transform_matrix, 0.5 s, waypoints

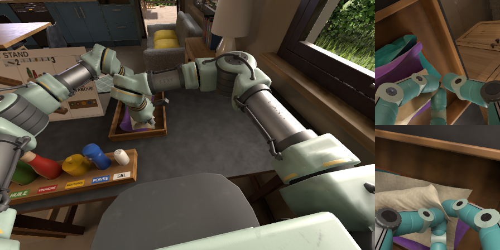R 543 85 50, 41 -2 -91, -84 38 -39, 0, tips 0 0 138, 10 8 148, -7 6 146. L 751 146 86, 56 -16 -81, 83 10 55, 5, tips 0 15 147, 8 -3 146, -8 -3 146. Base. Head -10 48. Camera 104 -12 477, 65 -12 -75, -17 -98 0
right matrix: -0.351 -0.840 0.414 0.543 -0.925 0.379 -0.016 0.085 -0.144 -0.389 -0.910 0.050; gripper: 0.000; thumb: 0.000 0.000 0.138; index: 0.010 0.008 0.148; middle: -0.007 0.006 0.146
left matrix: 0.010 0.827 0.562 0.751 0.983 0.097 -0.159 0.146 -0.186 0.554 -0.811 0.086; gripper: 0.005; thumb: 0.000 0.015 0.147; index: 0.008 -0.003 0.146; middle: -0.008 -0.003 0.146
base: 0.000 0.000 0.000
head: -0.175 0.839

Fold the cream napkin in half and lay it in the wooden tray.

right matrix: -0.377 -0.824 0.423 0.543 -0.910 0.415 -0.002 0.082 -0.173 -0.385 -0.906 0.052; thumb: 0.000 0.005 0.135; index: 0.003 0.002 0.144; middle: -0.003 0.003 0.144
left matrix: 0.009 0.827 0.562 0.748 0.983 0.096 -0.158 0.130 -0.185 0.554 -0.812 0.102; gripper: 0.000; thumb: 0.000 0.014 0.147; index: 0.003 -0.003 0.144; middle: -0.005 -0.003 0.145
head: -0.176 0.839
